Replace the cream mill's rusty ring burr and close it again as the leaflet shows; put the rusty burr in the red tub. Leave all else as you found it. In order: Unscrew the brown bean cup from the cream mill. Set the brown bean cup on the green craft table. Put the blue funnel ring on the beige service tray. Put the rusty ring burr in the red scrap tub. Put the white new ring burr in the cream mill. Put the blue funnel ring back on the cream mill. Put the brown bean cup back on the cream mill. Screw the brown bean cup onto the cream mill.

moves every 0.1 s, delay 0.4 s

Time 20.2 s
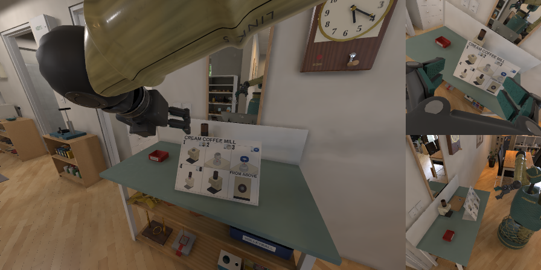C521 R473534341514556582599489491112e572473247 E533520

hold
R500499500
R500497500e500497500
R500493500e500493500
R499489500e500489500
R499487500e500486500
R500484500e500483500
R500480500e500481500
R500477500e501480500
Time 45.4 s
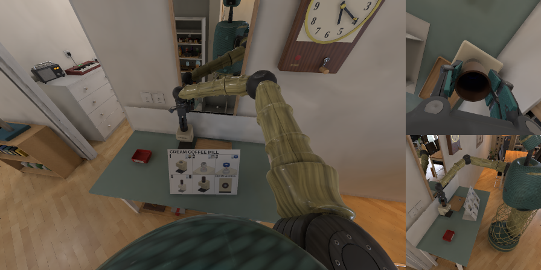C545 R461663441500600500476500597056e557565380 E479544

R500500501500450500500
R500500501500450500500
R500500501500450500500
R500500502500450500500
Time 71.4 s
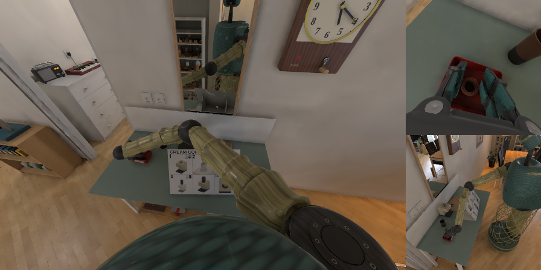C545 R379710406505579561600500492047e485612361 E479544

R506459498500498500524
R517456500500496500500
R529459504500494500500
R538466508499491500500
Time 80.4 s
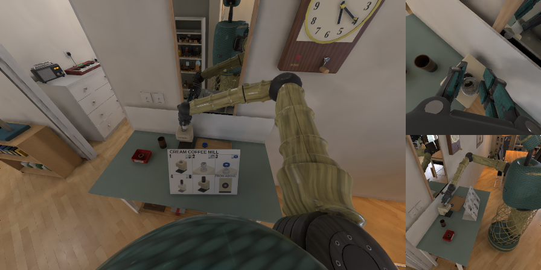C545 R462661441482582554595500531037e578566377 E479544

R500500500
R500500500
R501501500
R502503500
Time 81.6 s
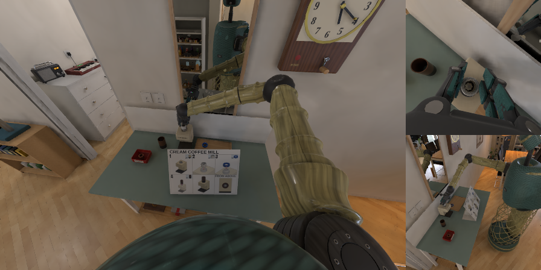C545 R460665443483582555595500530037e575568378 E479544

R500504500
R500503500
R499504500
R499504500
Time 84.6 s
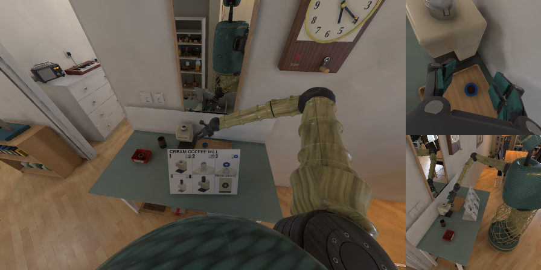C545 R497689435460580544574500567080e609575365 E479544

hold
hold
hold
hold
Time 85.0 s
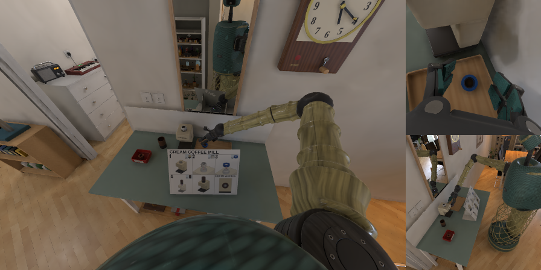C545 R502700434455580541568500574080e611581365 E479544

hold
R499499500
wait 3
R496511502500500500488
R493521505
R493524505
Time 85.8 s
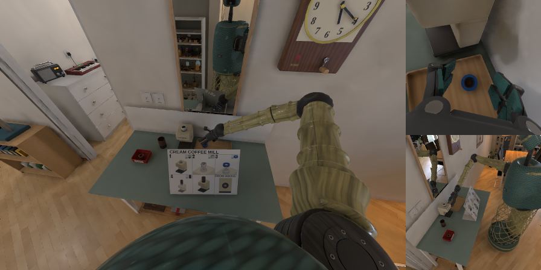C545 R501700434456580541568500574080e611581365 E479544

R496520504
R499515500
R499509499
R499504499
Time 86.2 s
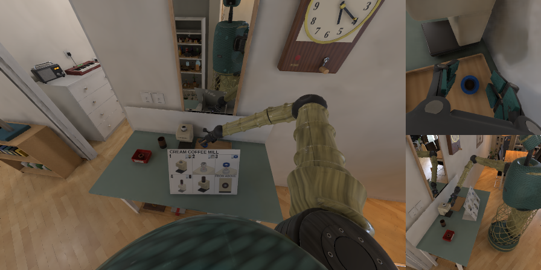C545 R500706436456580541568500574068e608584366 E479544

hold
hold
R500499499500500500468
hold
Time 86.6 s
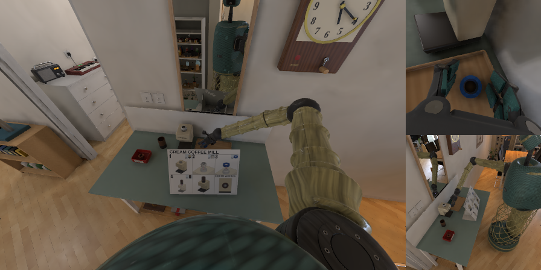C545 R499712436455580541568500574068e605589368 E479544

R499500500
hold
hold
hold
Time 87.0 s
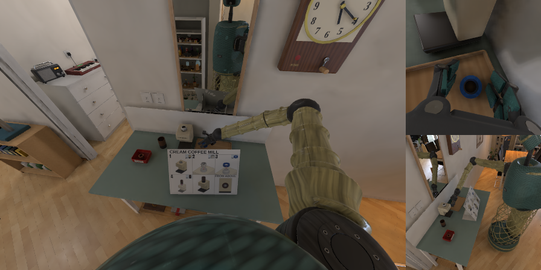C545 R499712436455580541568500573064e605589367 E479544

R500498500
R500492500
R499484500
R499484499
R500489499
R500494500
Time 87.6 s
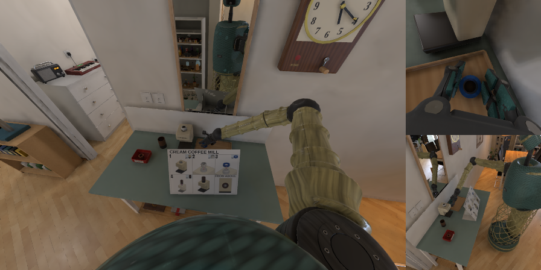C545 R499712436456580541568500573045e605589367 E479544

hold
hold
R494482500500502500500
R488463501500505500500
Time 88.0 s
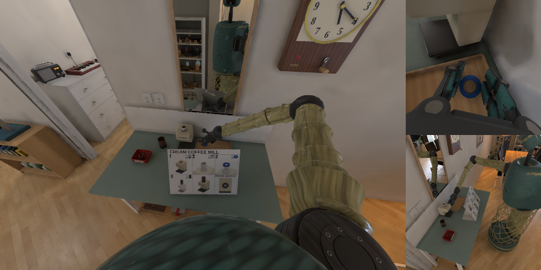C545 R499706437456580541568500573045e606584367 E479544

R485453501500507499500
R483451501500508499500e501482499
R480451503500508500500
R477452503500508500500
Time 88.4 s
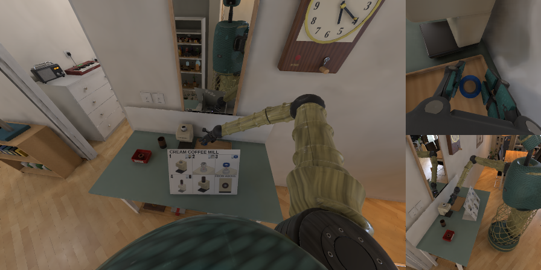C545 R497701436456580542569501572045e607581366 E479544

R473454503500508500500
R469457504500508500500
R461466505500508500500
R456477506500508499500
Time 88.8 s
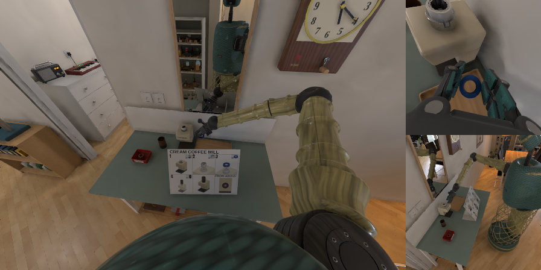C545 R491683438461580546576500564045e607575367 E479544

R455486507501508499500
R458493506501506500500
R471503505501504500500e470508510
R484511505
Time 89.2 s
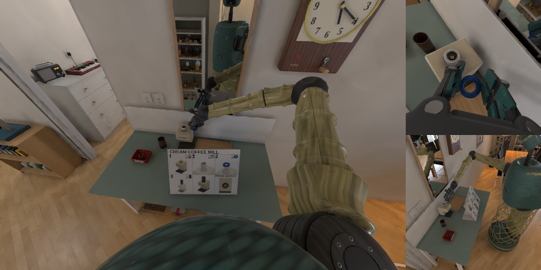C545 R478665439467580550584501555045e598566370 E479544

R494513503500501501500
R499510502
R500507500
R500506499
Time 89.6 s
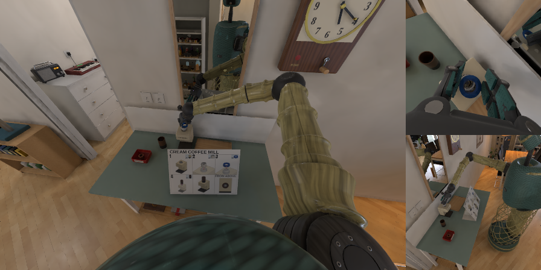C545 R461662442473580553588499547045e581566376 E479544

R499504499
hold
hold
R499500500
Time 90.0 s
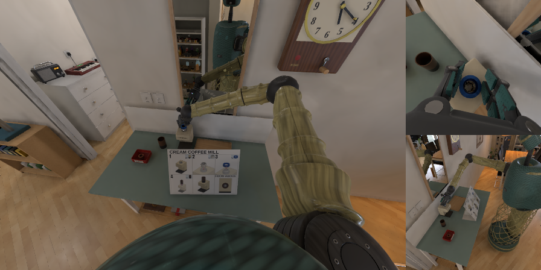C545 R459667443472580553589500546045e578569377 E479544

hold
hold
hold
hold
hold
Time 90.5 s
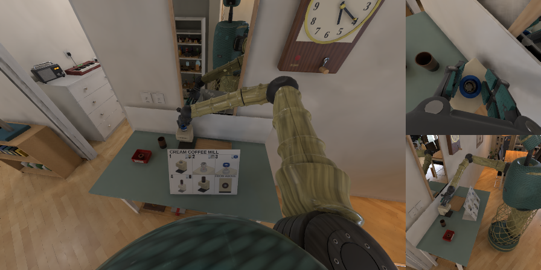C545 R459667443472580553589500546045e578569377 E479544

hold
hold
R500500500500500500518
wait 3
R500499499500500500526
R497492498500497498500
R494480495500492494500
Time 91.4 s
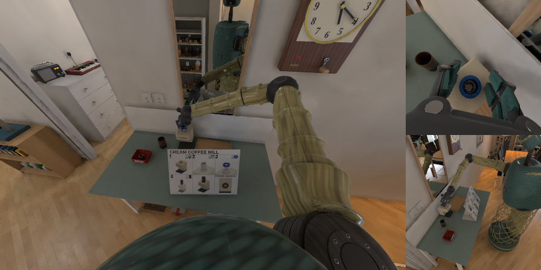C545 R459667443473580553589500546064e578569377 E479544

R486483494500484489500
R477499494499476483500
R471513495499470479500
R469517496498468479500e455499506
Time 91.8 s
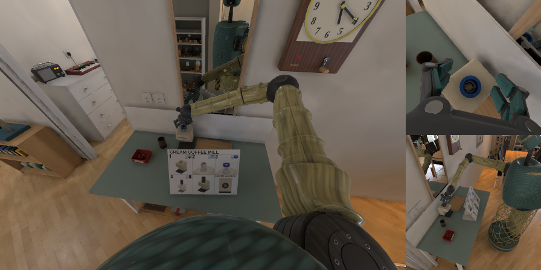C545 R459665442473581552587498549090e578568377 E479544

R471518495498468481500
R473517494497467483500
R472517494497466484500
R471518494497465484500
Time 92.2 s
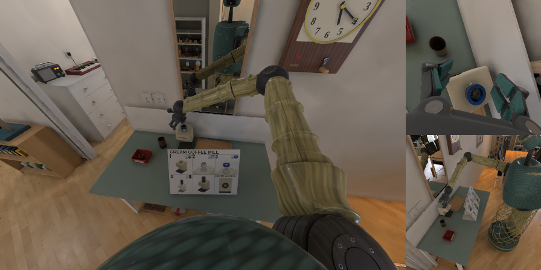C545 R449666440476588542559479578089e566560378 E479544

R472519494496465485500
R472518494496465487500
R473518494495464488500
R473519494494464489500
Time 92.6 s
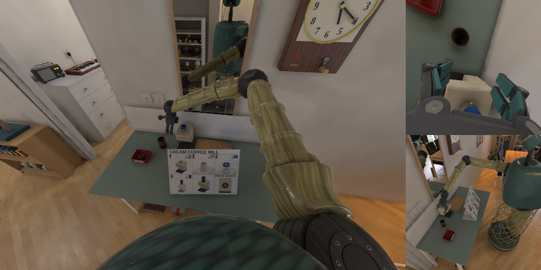C545 R437674438483595527508474596089e548564380 E479544

R473519494494465490500
R475518494494467492500
R480514495495473494500
R486509497497481496500
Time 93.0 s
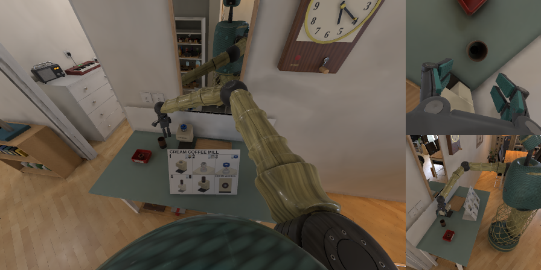C545 R425682435491599512453485587089e531575380 E479544

R493505498498490498500
R497501500
hold
R500500499501500500500
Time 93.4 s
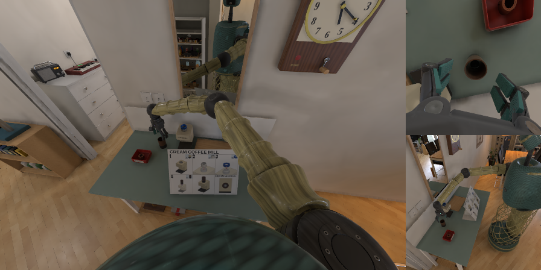C545 R415689433499600501419499558089e514587377 E479544

hold
R500500500500500500488
R500508501
R500522500
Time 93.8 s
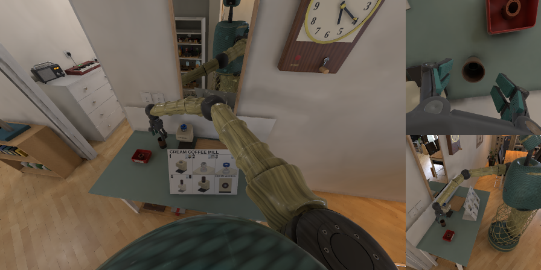C545 R414690433500600500416500554089e510589375 E479544

R499531500
R499529501
R500523499
R500515499
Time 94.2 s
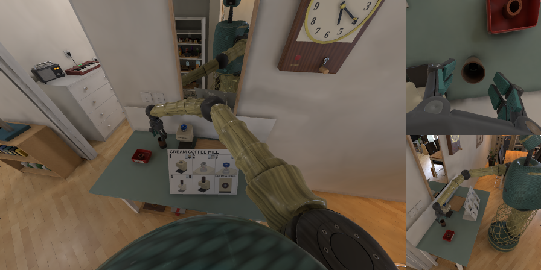C545 R414694433500600500415500553077e509592375 E479544

R500508500
R500503501
hold
R500499499501500500467
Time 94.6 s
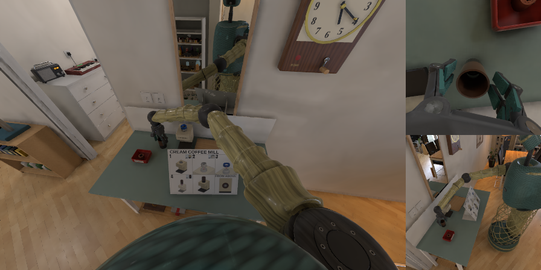C545 R414704433500600500416500553077e507598373 E479544

R500499499
hold
hold
hold
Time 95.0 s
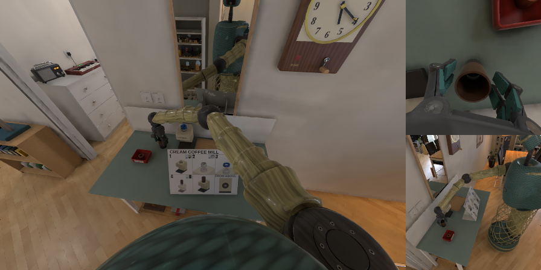C545 R414706433500600500416500554077e506600373 E479544

R500495500
R500487500
R500483500
R500486499
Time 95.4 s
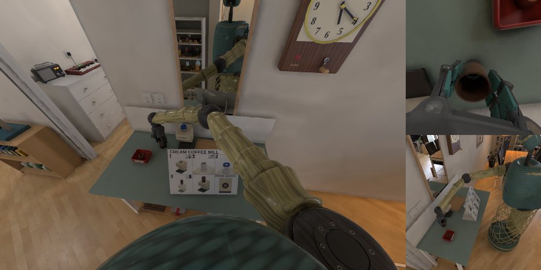C545 R414706433500600501416500554056e506599373 E479544

R499493499499500500500
R499497500
hold
hold
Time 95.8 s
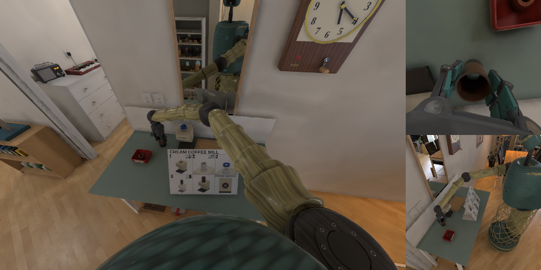C545 R414701433500600501416500554056e508596374 E479544

hold
R501496500500498500500
R507482502500492500500
R514466503500486500500
R520455504500482500500
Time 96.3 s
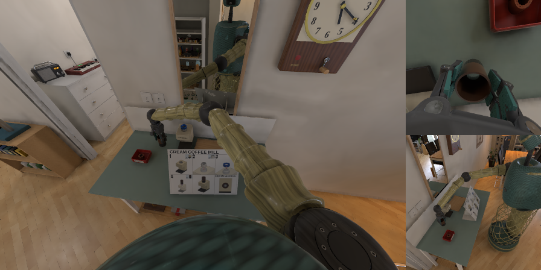C545 R414699433500600500416500554056e508595374 E479544

R522453504499480500500
R523453505499479500500
R524453505499479499500
R527453505499478499500
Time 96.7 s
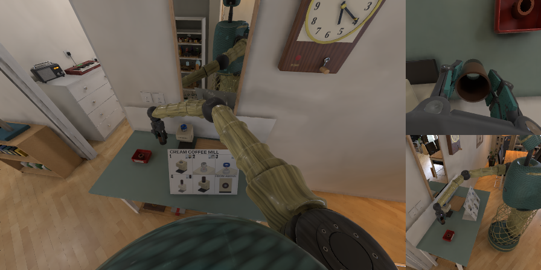C545 R417692434500600501410500544056e513590376 E479544

R528454505500477500500
R531457505500477500500
R535461505499476499500
R542473504499476499500
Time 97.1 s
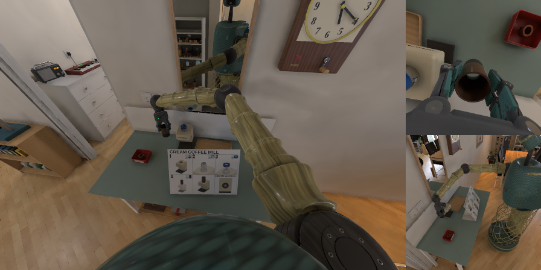C545 R427672436500600501401500514056e527577379 E479544

R547485504499477499500
R546497503499480500500
R540505502499484500500
R525511501500491499500
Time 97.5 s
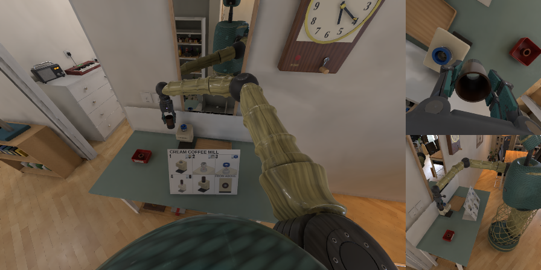C545 R440653438500600501402500479056e542567380 E479544

R510513500500496499500
R501509499
hold
hold
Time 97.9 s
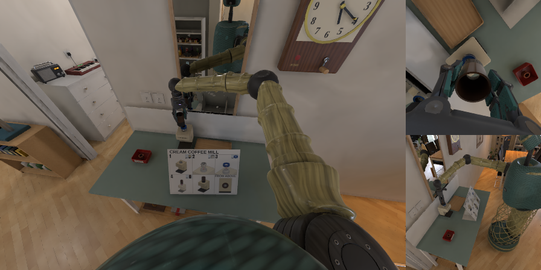C545 R459650440499600500413499451056e560565379 E479544

hold
R499500499
R498501499
R498503500
